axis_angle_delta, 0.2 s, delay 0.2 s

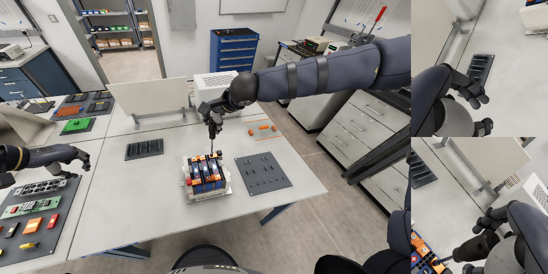R 520 -53 303, 1 -1 -100, 88 47 0, 44, tips 15 17 124, 24 76 126, 6 76 125, -10 40 66, -22 39 59. L 392 400 243, -1 0 -100, -82 57 0, 19, tips 15 -30 124, 24 -64 125, 7 -64 125, -10 -40 66, -22 -39 60. Base. Camera 129 -5 676, 67 -4 -74, -5 -100 0

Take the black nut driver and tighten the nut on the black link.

right position: 0.1 0.0 0.0; rotation: 0.01 0.01 1.00 32.4; gripper: 4.4; thumb: 0.0 0.0 0.0; index: 0.0 0.0 0.0; middle: 0.0 0.0 0.0; ring: 0.0 0.0 0.0; little: 0.0 0.0 0.0
left position: 0.0 0.0 0.0; gripper: 1.9; thumb: 0.0 0.0 0.0; index: 0.0 0.0 -0.1; middle: 0.0 0.1 0.0; ring: 0.0 0.0 0.0; little: 0.0 0.0 0.0
base: 0.0 0.0 0.0
